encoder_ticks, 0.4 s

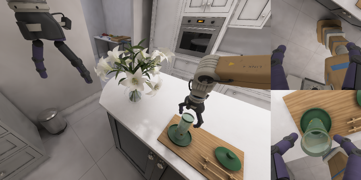R joints 111 8 -125 75 -67 23 -60, 476 -192 182, 6 -7 -100, -81 -59 0, 76, tips 0 -47 146, 0 46 147. L joints 166 19 -135 96 -84 67 -130, 312 266 479, 0 0 -100, 0 -100 0, 126, tips 0 75 146, 0 -74 147. Torso joints 651. Base. Camera 101 17 624, 78 15 -61, 19 -98 0
3312,2137,624,2900,1289,2313,1360,76,0,-47,146,0,46,147,3941,2260,510,3135,1091,2811,565,126,0,75,146,0,-74,147,651,0,0,2048

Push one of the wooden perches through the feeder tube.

3359,2167,646,2927,1251,2344,1383,76,0,-47,146,0,46,147,3942,2260,511,3135,1091,2811,565,126,0,75,146,0,-74,147,651,0,0,2048
